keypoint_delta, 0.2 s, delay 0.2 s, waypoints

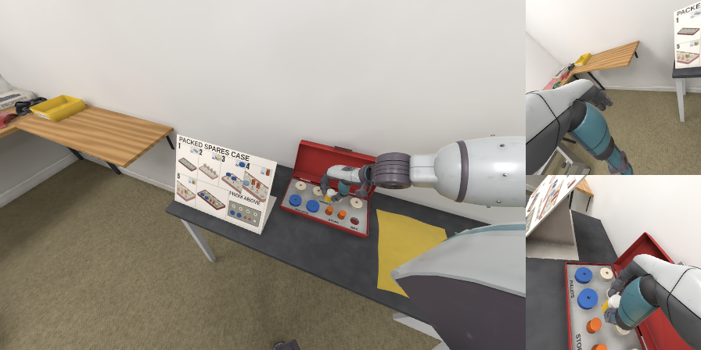R 264 571 417, -4 100 -1, -49 -1 87, 23, tips 21 36 153, 30 79 154, 6 80 155. L -635 373 22, 0 100 1, 38 0 -93, 119, tips 21 13 152, 30 -130 154, 6 -130 154. Base. Head -22 48. Camera 1486, 0 74 67, 100 0 0

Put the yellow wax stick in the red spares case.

R564503456493500511512501488t501510498i500492498m500495499 L500499500500500500500501500 B500500500 E500500
